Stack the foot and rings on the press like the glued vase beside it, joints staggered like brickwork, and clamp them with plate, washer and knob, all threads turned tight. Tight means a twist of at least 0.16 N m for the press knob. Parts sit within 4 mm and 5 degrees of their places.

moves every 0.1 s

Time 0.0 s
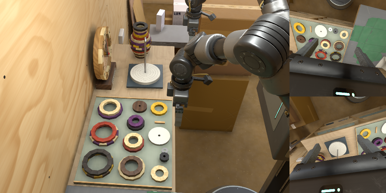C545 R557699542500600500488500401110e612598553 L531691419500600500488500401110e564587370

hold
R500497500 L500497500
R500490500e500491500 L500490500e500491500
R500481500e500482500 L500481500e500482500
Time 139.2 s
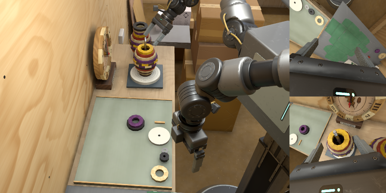C545 R510710566438572467453500588093e577610561 L531677366500600500537500407110e582574339

R529453514
R526458511
R521465506499499500486
R511483492
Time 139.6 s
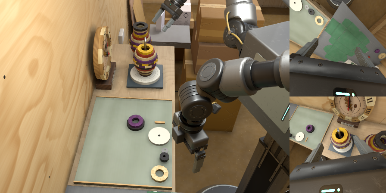C545 R520694569438571467453500588083e587597556 L531677366500600500537500407110e582574339

R502501478500498500500
R493517464500497500500
R488525456500496500500
R485529452500496500500
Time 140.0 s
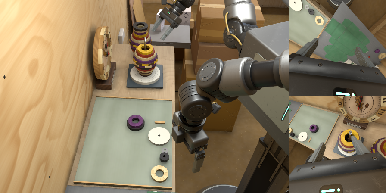C545 R517702554440571464449500586079e583596555 L531677366500600500537500407110e583574339

R486530452500496500500
R487529452500496500500
R487529452500496500500
R487529452500496500500
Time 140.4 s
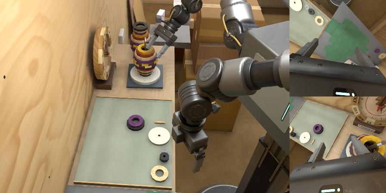C545 R511714534442571461444500583079e574603558 L531677366500600500537500407110e583574339

R487529452500496500500
R486529452500496500500
R486530452500497500500
R487529452500497500500
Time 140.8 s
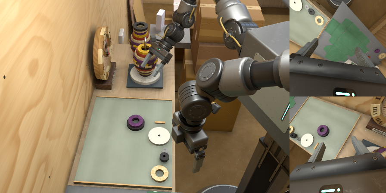C545 R505727514444571458440500580079e565618562 L531677366500600500537500407110e583574339

R487529452500496500500
R487529452500496500500
R486529451499496500500
R486528452500497500500
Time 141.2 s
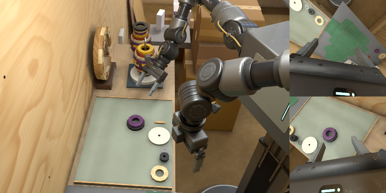C545 R499739494446571454435500576079e556639564 L531677366500600500537500407110e583574339

R487528453500497501500
R487530455500496501500
R488531460500497500500
R490527472500498500500
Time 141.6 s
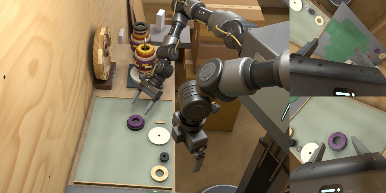C545 R494751476448571452432500573079e549663560 L531677366500600500537500407110e583574339

R494521483
R497514492
R499507497
R500503500
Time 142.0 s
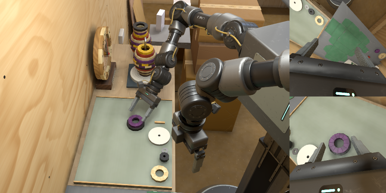C545 R492757473448570452432500573079e547672557 L531677366500600500537500407110e583574339

hold
hold
R498506497
R496511495
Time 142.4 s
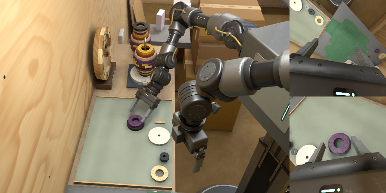C545 R492758472448571452432500573079e547673556 L531677366500600500537500407110e582574339

R495515495
R496515497
R498512498
R499507498
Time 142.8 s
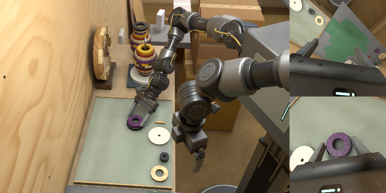C545 R490764471448571452432500573079e546678554 L531677366500600500537500407110e583574339

hold
hold
hold
R500500500500500500473
hold
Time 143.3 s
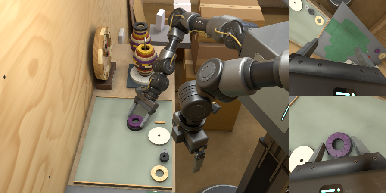C545 R490764471448571452432500573075e546679553 L531677366500600500537500407110e583574339

hold
hold
hold
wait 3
R501491500
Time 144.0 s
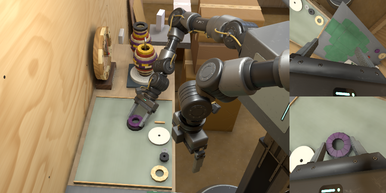C545 R490764471448571452432500573071e546679553 L531677366500600500537500407110e583574339

R501481503
R501469513
R503461525
R505460536
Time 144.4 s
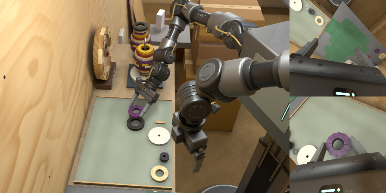C545 R491751478448571452432500573071e548668558 L531677366500600500537500407110e582574339

R506463543
R506466545
R506466547
R506466546
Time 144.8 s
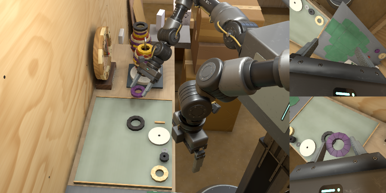C545 R494736497448571452432500573071e555643563 L531677366500600500537500407110e582574339

R506466546e520448500
R506466547e522452498
R506466547e523456496
R506467546
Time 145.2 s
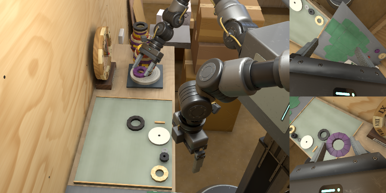C545 R496722516448571452432500573071e563622563 L531677366500600500537500407110e583574339

R506466546
R506467546
R506466547
R506468547
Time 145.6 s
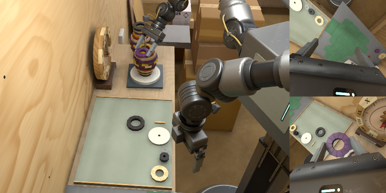C545 R499708536448571452432500573071e572608560 L531677366500600500537500407110e583574339

R506470548
R506477549
R506485548
R504496539500501500500
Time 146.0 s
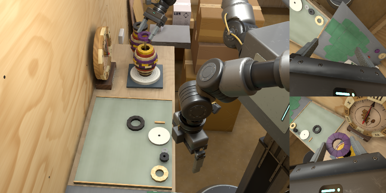C545 R502699556448571452432500573071e578605559 L531677366500600500537500407110e583574339

R503506525
R501509512
R500507504
hold
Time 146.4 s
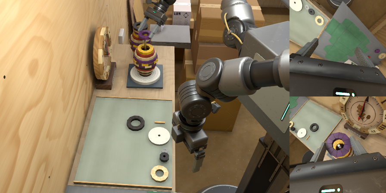C545 R502703561448571452432500574071e578609561 L531677366500600500537500407110e583574339

hold
hold
hold
R500508500
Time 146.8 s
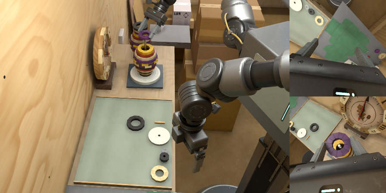C545 R502703561448571452432500574071e578609561 L531677366500600500537500407110e583574339

R500517500499500500500
R500528500
R500535500499500500500
R500533499
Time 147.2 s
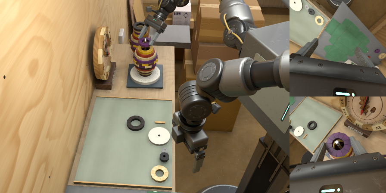C545 R502715560448570451432501573071e575617564 L531677366500600500537500407110e583574339

R500524500
R501514500
R501507499500500500510
hold
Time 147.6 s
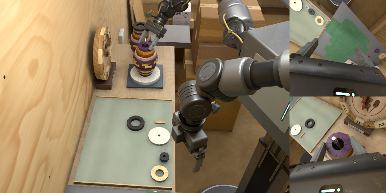C545 R502720561448570451432501573075e573622565 L531677366500600500537500407110e583574339

hold
hold
hold
hold
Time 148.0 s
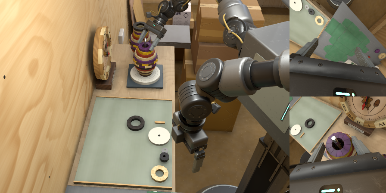C545 R502720561448570451432501574081e573622565 L531677366500600500537500407110e583574339

hold
hold
R505494504
R510487509
R517476516
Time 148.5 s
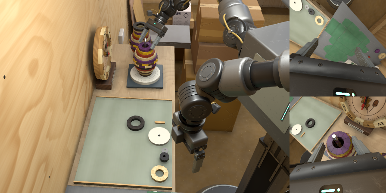C545 R504718562448570451432501574081e574621565 L531677366500600500537500407110e583574339

R522470520
R518470516
R507479504500499500500
R490491486
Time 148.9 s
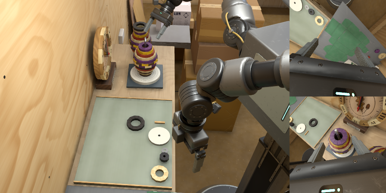C545 R510707568448570451432501573081e580614563 L531677366500600500537500407110e583574339

R477503471
R474510458500499500500
R478513451500498500500
R486513447
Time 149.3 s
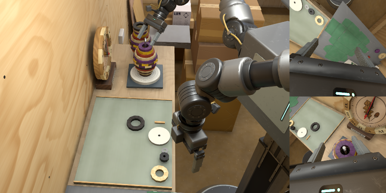C545 R501710553449570450431501572081e574612562 L531677366500600500537500407110e583574339

R492514445500499500500
R497514445500499500500
R499515444
R500515444500499500500
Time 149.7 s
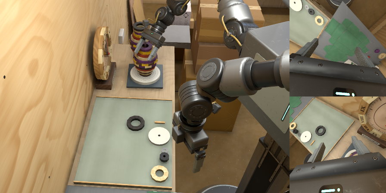C545 R499716530450570449430501571081e569613561 L531677366500600500537500407110e583574339

R501514444
R503514444500499500500
R503514445500498500500
R503514445
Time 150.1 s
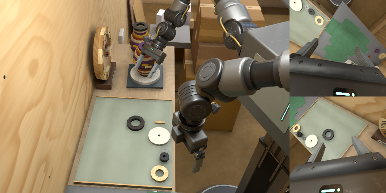C545 R499722506451570449429501570081e563621562 L531677366500600500537500407110e583574339

R503515445500499500500
R503515444500499500500
R502515444
R502515444500499500500
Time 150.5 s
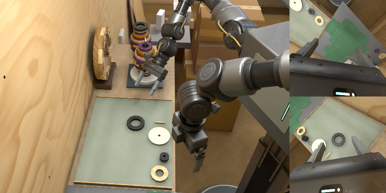C545 R500729483451570448428501569081e555639563 L531677366500600500537500407110e583574339

R503515444501499500500
R503514444501498500500
R502514445
R502515445e473562470
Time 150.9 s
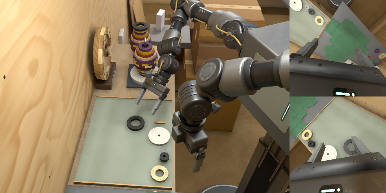C545 R501735460452570447426500567081e546667558 L531677366500600500537500407110e583574339

R503515444500499500500
R504515444
R507515445500499499500
R511515445500499499500
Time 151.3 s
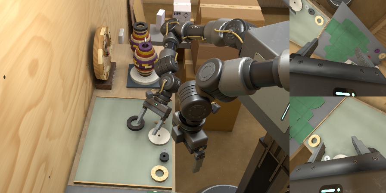C545 R503741437453570447425500566081e535689541 L531677366500600500537500407110e582574339

R515514447500499500500
R524514450
R529514454501498500500
R531520459e517545464
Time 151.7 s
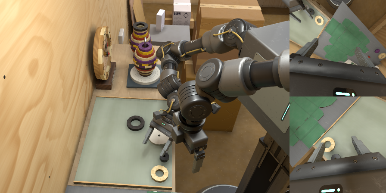C545 R512747416454571446424500565081e531707520 L531677366500600500537500407110e582574339

R526526466500499500500e537548475
R516528479e540540486
R505524489e529524493
R498515496e515511497
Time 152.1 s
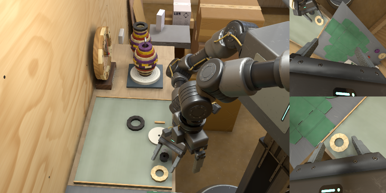C545 R519758405455571446423500564081e544723512 L531677366500600500537500407110e583574339

R497509499
hold
R500501500
hold
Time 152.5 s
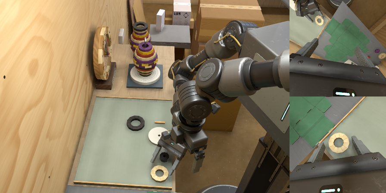C545 R518760405455571446423500564081e546724512 L531677366500600500537500407110e583574339

hold
R498505497
R496511494
R495515494
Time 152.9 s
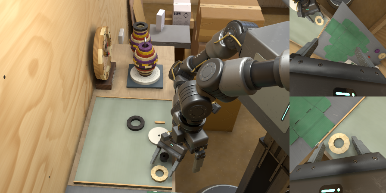C545 R518762404455571446424500564081e546725511 L531677366500600500537500407110e583574339

R496516495
R498511497
R500506499
R500502500
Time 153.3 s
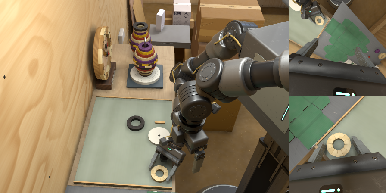C545 R516767402455571446424500564081e548726509 L531677366500600500537500407110e583574339

hold
hold
R500500500500500500472
hold
R500500500
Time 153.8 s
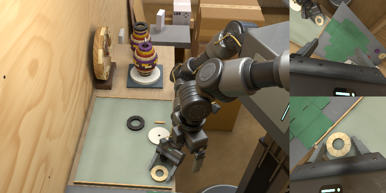C545 R517768402455571446423500564073e548726509 L531677366500600500537500407110e583574339

hold
hold
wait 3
R500491500
R500482503
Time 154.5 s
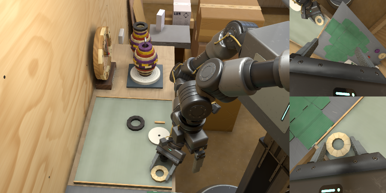C545 R516766402455571446423500564071e547726509 L531677366500600500537500407110e583574339

R499473515500501500500
R498468530500502500500
R496470543500503500500
R495475551500504500500
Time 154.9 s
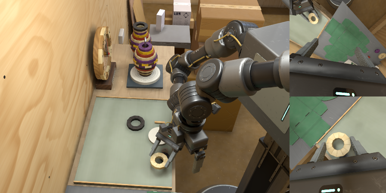C545 R516754413453571447425500566071e543718519 L531677366500600500537500407110e583574339

R495478555500504500500
R495478554500504500500
R495478554500504500500
R495478553500504500500
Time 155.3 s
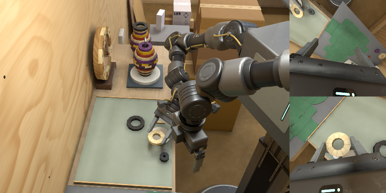C545 R513745436450570450429500571071e542699540 L531677366500600500537500407110e583574339

R495478554501504500500
R496479552501504500500
R496481545500504500500
R496485536e508444522
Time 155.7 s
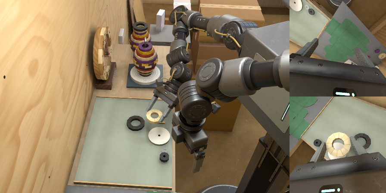C545 R512736457447571453433500575071e548675556 L531677366500600500537500407110e583574339

R495487533500502500500e506445517
R494485539500503500500
R496481547500504500500e522437516
R497478553500504500500e530434513
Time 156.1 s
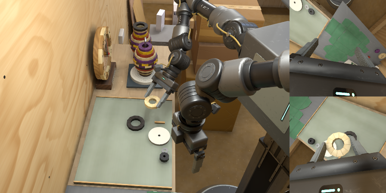C545 R510730473446571455436500577071e553650563 L531677366500600500537500407110e583574339

R496476554500505501500e532437508
R496477554500504500500e531440502
R495478554500504500500
R494478553500504500500
